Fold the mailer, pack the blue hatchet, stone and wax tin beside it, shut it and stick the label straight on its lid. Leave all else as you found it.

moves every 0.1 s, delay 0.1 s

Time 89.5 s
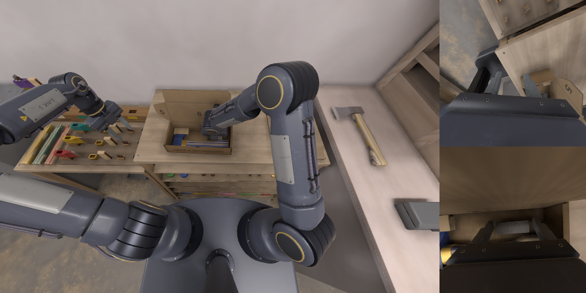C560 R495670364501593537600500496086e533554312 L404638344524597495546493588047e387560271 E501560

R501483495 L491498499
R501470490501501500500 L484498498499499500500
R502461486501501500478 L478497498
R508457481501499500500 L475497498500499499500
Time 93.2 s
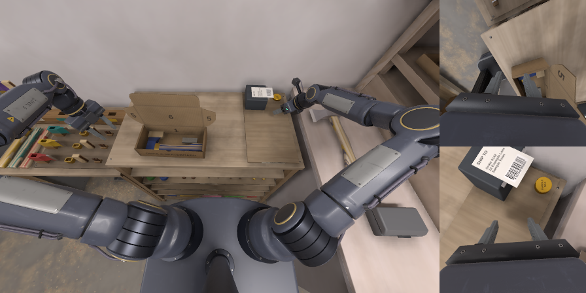C560 R577657394472585545586500552064e607572299 L388637343524597495545493589047e380563270 E501560

B502487500
hold
R497498499
hold
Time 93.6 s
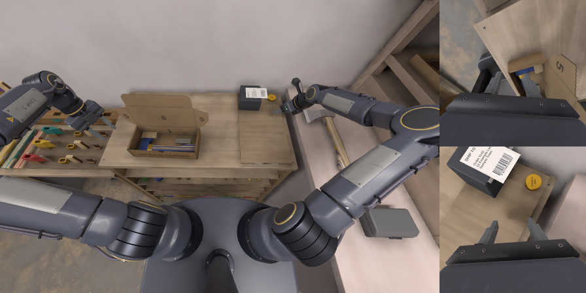C560 R577657394472585545585500552064e610572299 L388637343525597495545493589047e383563270 E501560

hold
hold
hold
hold
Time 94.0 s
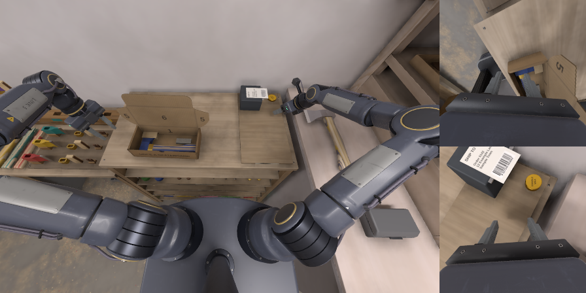C560 R577657394473585546586500552064e610572299 L388637343525597495545493589047e383563270 E501560

R500499513
R501500529
R500501543
R500501551
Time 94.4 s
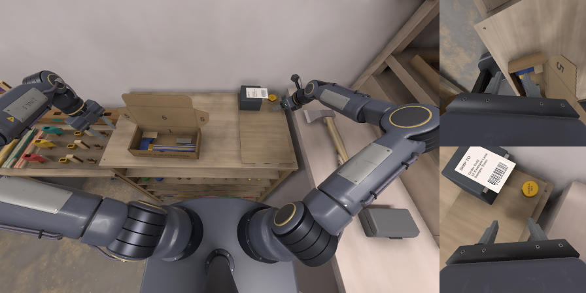C560 R578657403472585545586500552064e609575303 L388637343525597495545493589047e383563270 E501560

R500501554
R500504550
R498510540
R497515528
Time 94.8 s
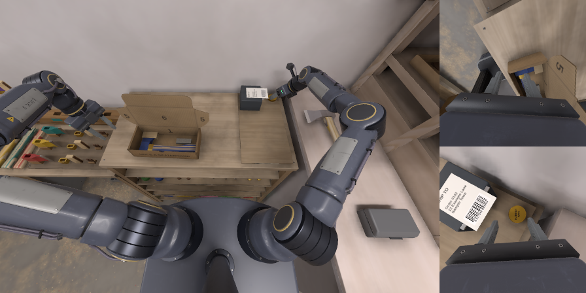C560 R577659424472585545585500552064e599589319 L388637343525597495545493589047e383563270 E501560

R498519516
R499520507
R500517502
R500510500
